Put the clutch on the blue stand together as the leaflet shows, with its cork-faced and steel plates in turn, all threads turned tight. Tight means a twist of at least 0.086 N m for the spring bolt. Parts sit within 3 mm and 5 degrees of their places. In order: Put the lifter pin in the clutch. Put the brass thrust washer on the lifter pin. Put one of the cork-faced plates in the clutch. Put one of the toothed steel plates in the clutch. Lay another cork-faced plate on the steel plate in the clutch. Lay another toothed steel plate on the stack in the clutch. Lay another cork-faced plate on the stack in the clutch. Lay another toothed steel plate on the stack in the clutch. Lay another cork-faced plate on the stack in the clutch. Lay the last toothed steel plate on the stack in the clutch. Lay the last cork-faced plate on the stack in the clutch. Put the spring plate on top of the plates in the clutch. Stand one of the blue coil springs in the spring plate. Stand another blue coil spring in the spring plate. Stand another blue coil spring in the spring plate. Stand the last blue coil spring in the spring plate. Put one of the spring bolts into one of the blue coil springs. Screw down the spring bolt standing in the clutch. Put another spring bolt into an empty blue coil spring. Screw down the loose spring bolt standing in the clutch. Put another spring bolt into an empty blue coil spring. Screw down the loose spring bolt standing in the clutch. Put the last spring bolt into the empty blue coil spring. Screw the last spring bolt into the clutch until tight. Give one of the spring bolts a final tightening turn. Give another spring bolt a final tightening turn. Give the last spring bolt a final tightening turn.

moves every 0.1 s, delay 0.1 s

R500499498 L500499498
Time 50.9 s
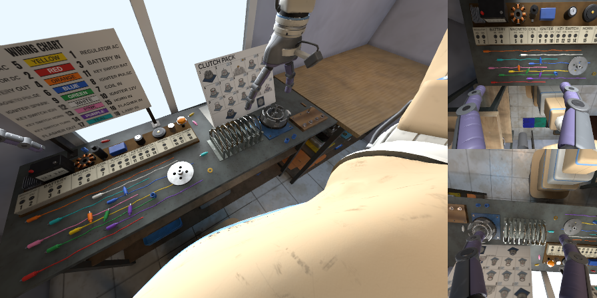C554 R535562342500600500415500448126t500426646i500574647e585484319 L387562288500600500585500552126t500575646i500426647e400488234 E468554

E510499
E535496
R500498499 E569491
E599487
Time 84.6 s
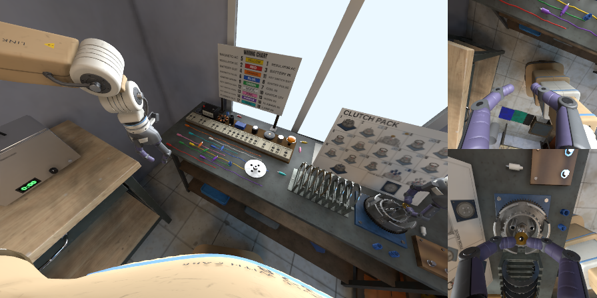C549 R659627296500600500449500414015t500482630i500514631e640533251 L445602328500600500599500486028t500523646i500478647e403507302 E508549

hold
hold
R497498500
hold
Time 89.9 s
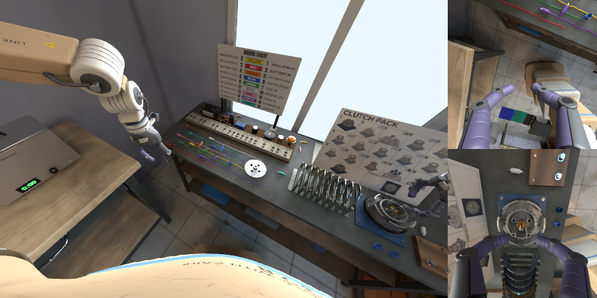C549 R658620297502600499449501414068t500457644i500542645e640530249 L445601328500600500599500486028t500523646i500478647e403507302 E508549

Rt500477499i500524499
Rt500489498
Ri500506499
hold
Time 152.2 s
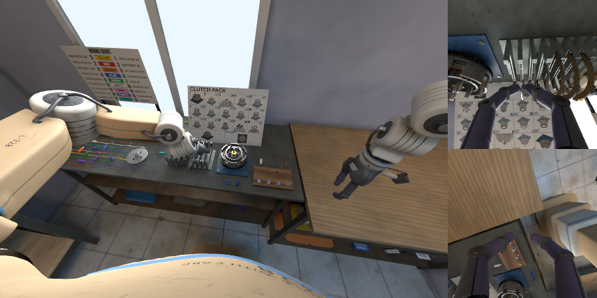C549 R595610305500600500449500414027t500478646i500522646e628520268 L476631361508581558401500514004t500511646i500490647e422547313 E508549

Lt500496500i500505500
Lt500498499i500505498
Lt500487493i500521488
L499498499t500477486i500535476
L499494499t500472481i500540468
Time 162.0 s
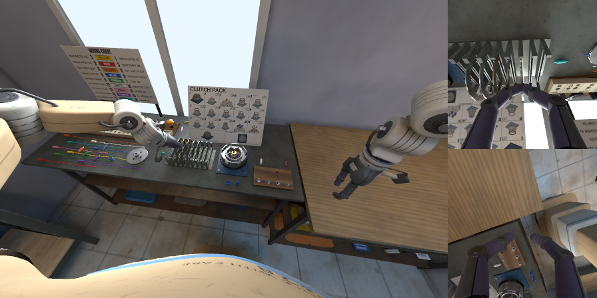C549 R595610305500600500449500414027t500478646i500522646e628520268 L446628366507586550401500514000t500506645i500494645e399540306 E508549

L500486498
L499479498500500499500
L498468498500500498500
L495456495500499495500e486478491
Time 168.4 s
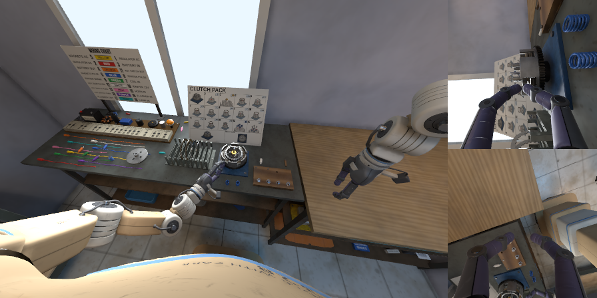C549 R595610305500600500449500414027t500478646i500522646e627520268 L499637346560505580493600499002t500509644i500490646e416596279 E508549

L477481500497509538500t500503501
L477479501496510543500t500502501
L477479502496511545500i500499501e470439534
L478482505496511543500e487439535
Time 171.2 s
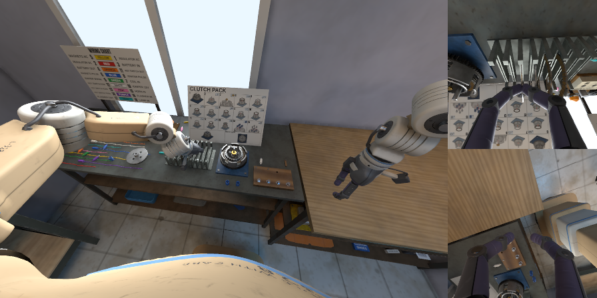C549 R595610305500600500449500414027t500478646i500522646e628520268 L470631362508581558401500514000t500506645i500494646e414550310 E508549

L499491499
L499489499
L499487499
L499480498
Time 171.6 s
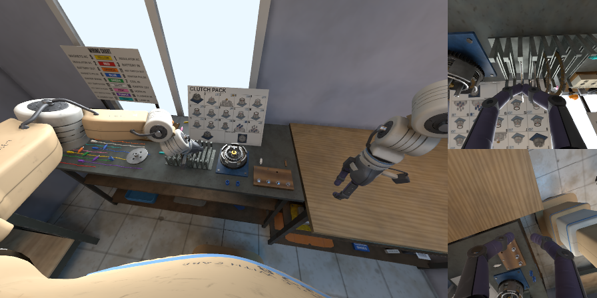C549 R595610305500600500449500414027t500478646i500522646e628520268 L470628362508581558401500514000t500506645i500494646e414548311 E508549

L500471498500499498500
L500462497500498494500
L500456495501497488500
L504468494502496481500e470493490
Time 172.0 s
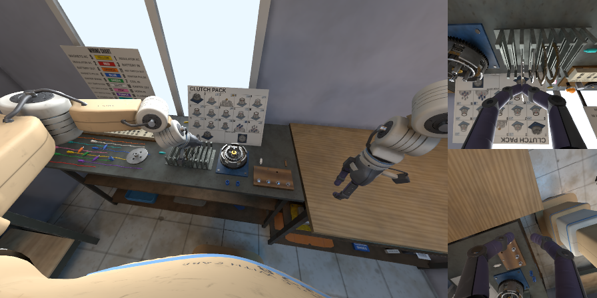C549 R595610305500600500449500414027t500478646i500522646e628520268 L470615362512580559401506512000t500505645i500494646e409542310 E508549

L510484493502495474500e464509484
L515497493502494469500e464526478
L518504494502494467500e468534475
L520507494503494466500e475538474
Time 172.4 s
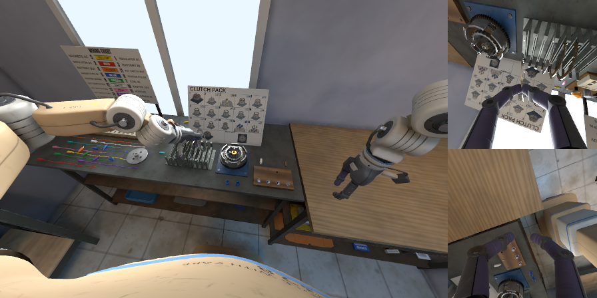C549 R595610305500600500449500414027t500478646i500522646e628520268 L476609359536569562410543505000t500505645i500494646e395550302 E508549

L521508493503493465500e484542475
L521509493503493466500e496545478
L522511493504493466500e508549480
L524512493504493466500e520551482
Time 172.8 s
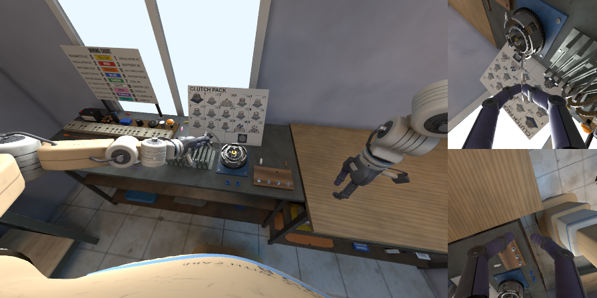C549 R595610305500600500449500414027t500478646i500522646e628520268 L487612357558544569440580498000t500505645i500494646e393567293 E508549

L526513492504492466500e531553482
L527513492504492466500
L527514492504493469500
L526519492503495479500
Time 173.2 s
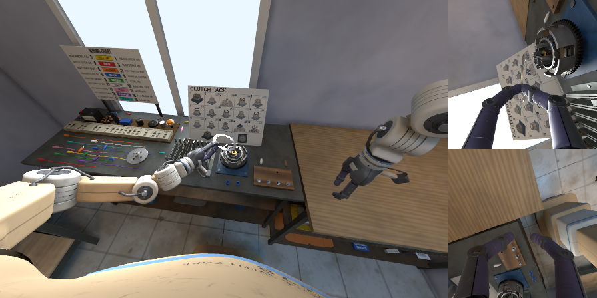C549 R595610305500600500449500414027t500478646i500522646e628520268 L498617355564512576484599498000t500505644i500494646e408588285 E508549

L522524493502497489500
L513525496
L504522498
L500513498
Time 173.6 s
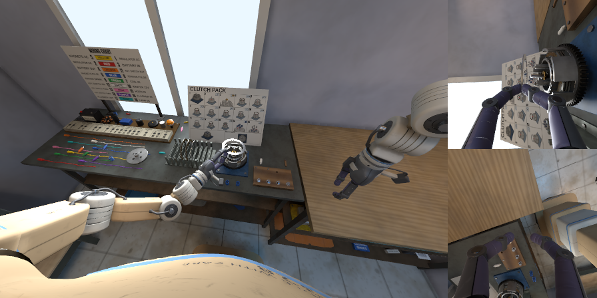C549 R595610305500600500449500414027t500478646i500522646e627520268 L505626354562501578499600500000t500505644i500494646e419596281 E508549

L499504498500499500500
hold
hold
hold
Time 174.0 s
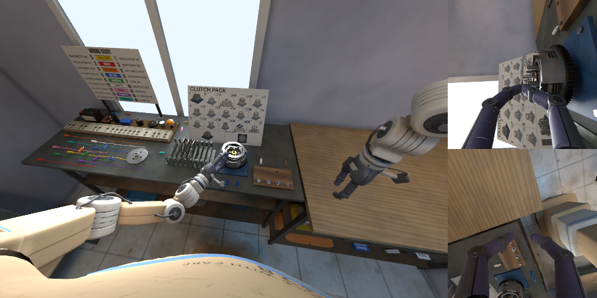C549 R595610305500600500449500414027t500478646i500522646e628520268 L506629353561501579499600500000t500505644i500494646e422597279 E508549

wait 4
L500499500
L500500501500500499500
L500503501
L500507499
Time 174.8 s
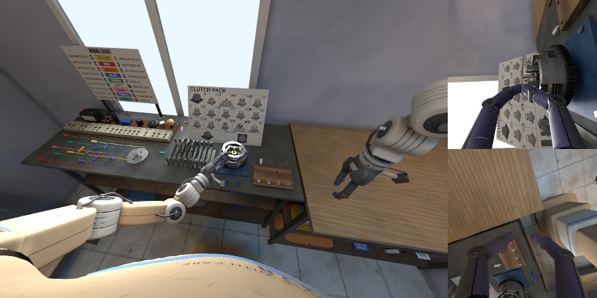C549 R595610305500600500449500414027t500478646i500522646e628520268 L506630354561500579500600500000t500505644i500494646e422597279 E508549

L500508499
L499509499
L499509499
L499509498
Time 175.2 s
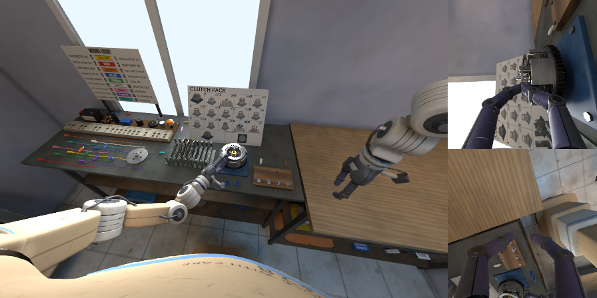C549 R595610305500600500449500414027t500478646i500522646e628520268 L506635354561500579500600500000t500505644i500494646e426599277 E508549

L499505499
hold
hold
L498499499t500480488i500533478
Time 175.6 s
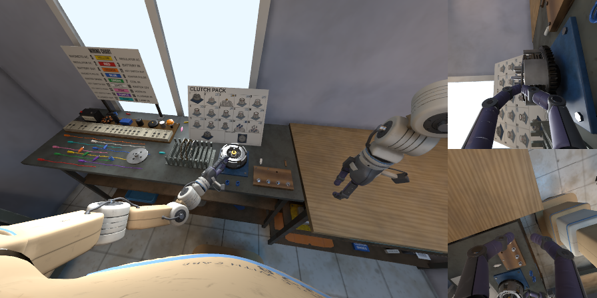C549 R595610306500600500449500414027t500478646i500522646e627520269 L506636354561500579500600500000t500505644i500494646e428600277 E508549

L497500497t500493497i500512495
L496500495t500501500i500499500
L494500492t500503500i500497500
L489500487t500504500i500498499
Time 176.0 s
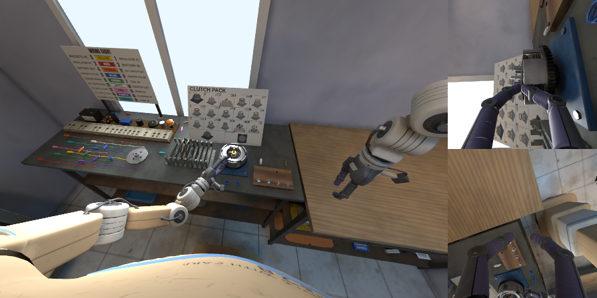C549 R595610305500600500449500414027t500478646i500522646e627520268 L505637352561501579500600500000t500507645i500491647e426600276 E508549

L484498483500501501500e481498499
L481495485500502507500i500498500e469490507
L478491491499504515500t500502500i500498500
L471488496497507526500t500502501i500498500
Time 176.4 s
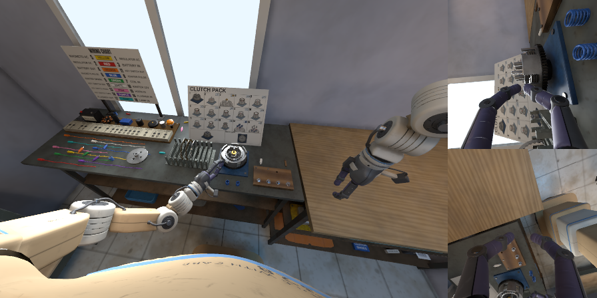C549 R595610306500600500449500414027t500478646i500522646e628520268 L497635347563508577488599499003t500510645i500490646e413596278 E508549

L465483500496510535500t500502501
L463480501495512540500
L464481501495512541500e463435527
L463482505495512541500t500501500
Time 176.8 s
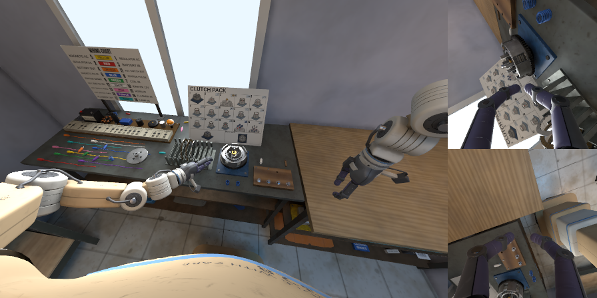C549 R595610305500600500449500414027t500478646i500522646e628520268 L483630347558547566438578498006t500512646i500489646e392572289 E508549

L462485511495511540500
L458487520495510539500
L457489527495509536500
L459490529495508533500
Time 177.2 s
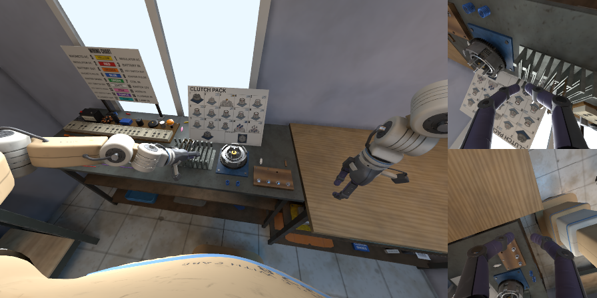C549 R595610305500600500449500414027t500478646i500522646e628520268 L465626354533576555407535507007t500513646i500488646e391552298 E508549

L464492527496506529500e528473524
L473493520496504523500e527480520
L482494513497502516500e521488514
L490496507499501509500e514494508
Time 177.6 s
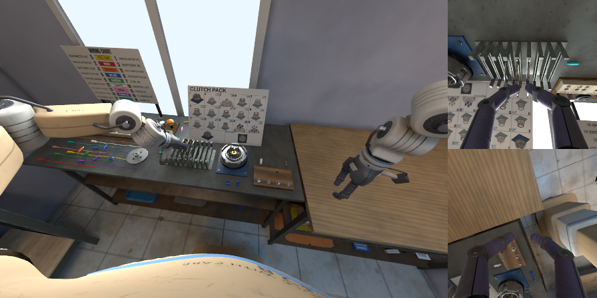C549 R595610305500600500449500414027t500478646i500522646e628520268 L452624363510586550401503514007t500513646i500488646e399544305 E508549

hold
L500498499500500501500
hold
L500499499
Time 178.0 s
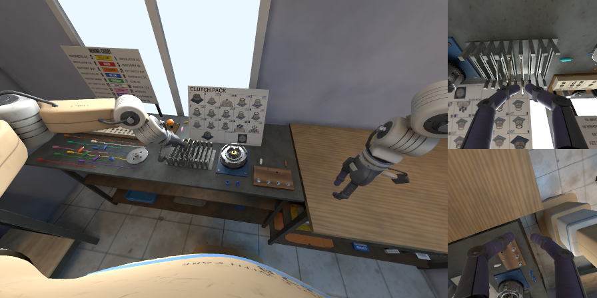C549 R595610305500600500449500414027t500478646i500522646e628520268 L452624363507586550401500514007t500513646i500488646e400543306 E508549

L500504501
L500509503
L501510504
L501509504500500501500t500496500i500504500
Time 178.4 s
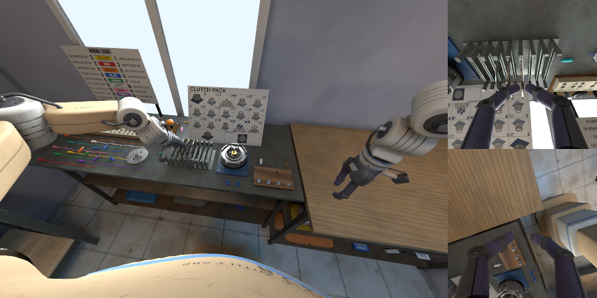C549 R595610305500600500449500414027t500478646i500522646e628520268 L452627364507587550401500514007t500513646i500488646e401544306 E508549

L501505502
Lt500496500i500504500
Lt500496500i500504500
Lt500495498i500508497
Lt500484491i500524486
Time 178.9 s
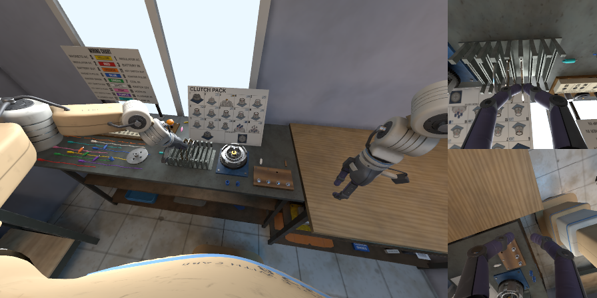C549 R595610305500600500449500414027t500478646i500522646e628520268 L452629366506587550401499514000t500509646i500492647e403546307 E508549

Lt500475483i500537473
Lt500473481i500540469
Lt500473483
hold
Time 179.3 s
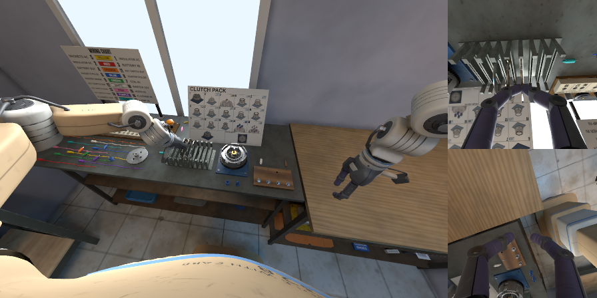C549 R595610305500600500449500414027t500478646i500522646e628520268 L452629366506587550401499514000t500506644i500493646e403546307 E508549

L499498499t500474484
L499494499
L500490499
L500489499
L499487498
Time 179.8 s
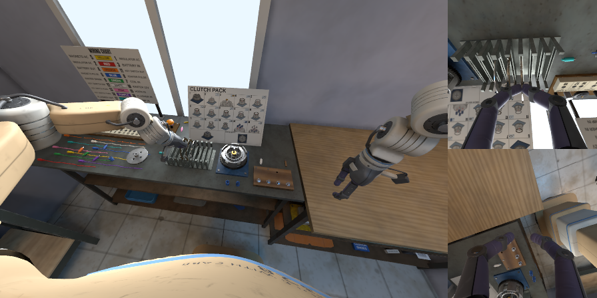C549 R595610305500600500449500414027t500478646i500522646e628520268 L452626366507587550401499514000t500506644i500493646e402545307 E508549

L499478498500500499500
L498467498500499497500
L495457496500498494500
L493449494501498492500e480476490
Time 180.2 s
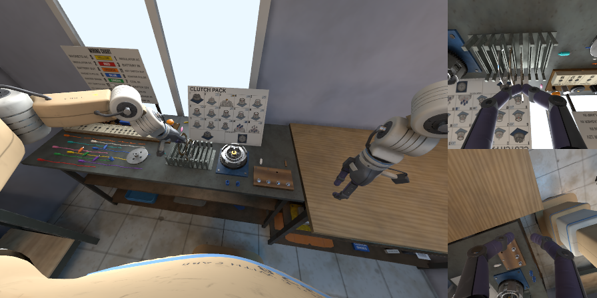C549 R595610305500600500449500414027t500478646i500522646e628520268 L451614365510586550401504513000t500506644i500493646e398539305 E508549

L496449493501497490500e481477489
L501457493501497487500e482485488
L512477493502495479500
L521499491503493471500
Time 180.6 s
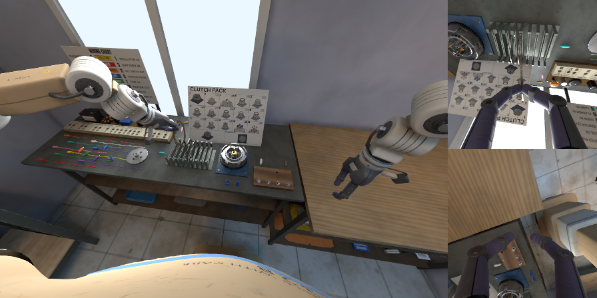C549 R595610305500600500449500414027t500478646i500522646e628519268 L452597363521582553402519509000t500506644i500493646e391531301 E508549

L528509491504492467500
L532515491504492466500
L536519490505491465500
L537520490505491465500
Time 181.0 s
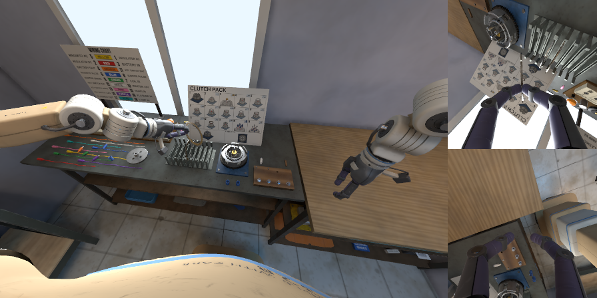C549 R595609305500600500449500414027t500478646i500522646e628520268 L468602359552559562425566499000t500506644i500493646e382548291 E508549

L538521490505491466500e511552490
L539522491505491466500e524557493
L541524490505491466500e538566492
L543525490506491466500e550570488
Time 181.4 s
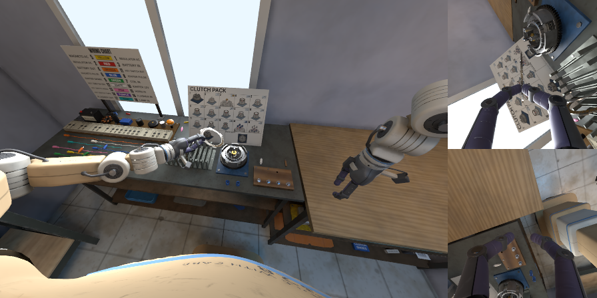C549 R595610305500600500449500414027t500478646i500522646e628520268 L483610357564531570460592496000t500506644i500493646e386565288 E508549

L543524490505491471500e559564485
L542524490504492477500e563553482
L534524491503495486500e554537484
L526526492e543523488
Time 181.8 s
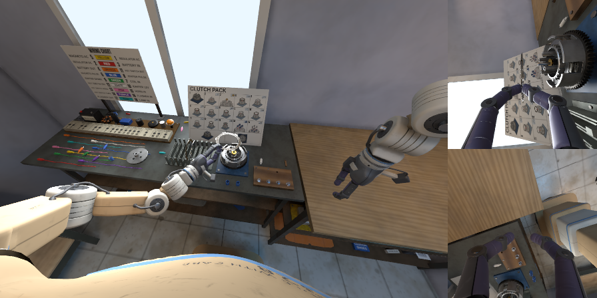C549 R595610305500600500449500414027t500478646i500522646e628520268 L501621354562501578499600500000t500506644i500493646e413593281 E508549

L514526495
L504522498
L499514498
L499504499
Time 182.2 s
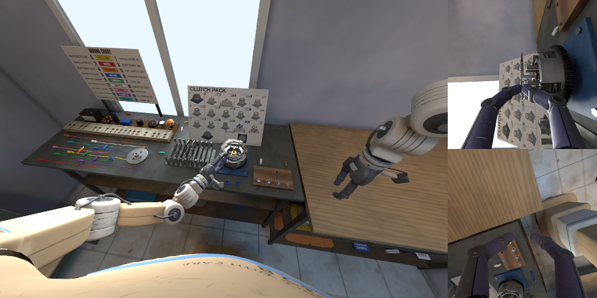C549 R595610305500600500449500414027t500478646i500522646e627520268 L505631353562500579500600500000t500506644i500493646e422598278 E508549

hold
hold
hold
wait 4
L500499499497499501500
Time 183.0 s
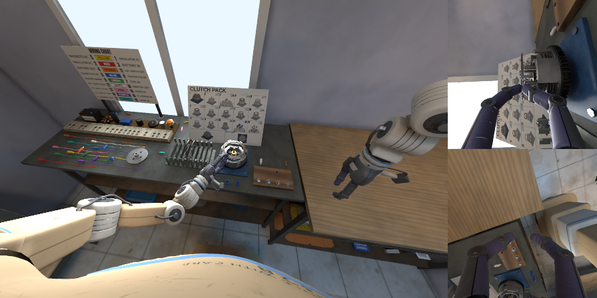C549 R595610305500600500449500414027t500478646i500522646e628520268 L505631353562500579500600500000t500506644i500493646e422598278 E508549

L500500499495498502500
L499503499
L499505499
L500507498
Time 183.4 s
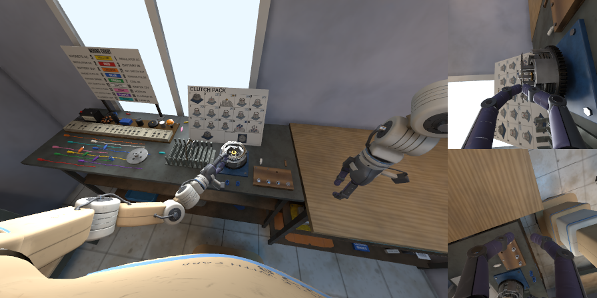C549 R595610305500600500449500414027t500478646i500522646e628520268 L505632353560505580498600495000t500506644i500493646e422598278 E508549

L499508498
L499508499
L499507499t500475484i500540469
L499504499
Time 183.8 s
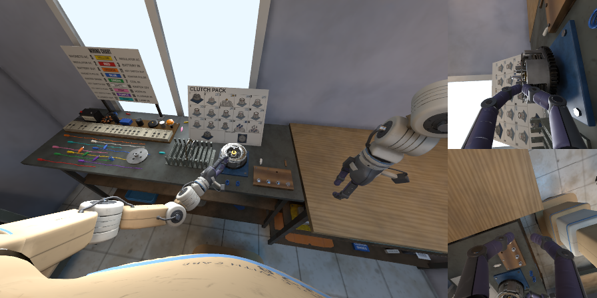C549 R595610305500600500449500414027t500478646i500522646e627520268 L506636353560505580498600496000t500506644i500493646e425599277 E508549

hold
hold
Lt500480489i500532478
Lt500493497i500512495
Lt500501500i500499500
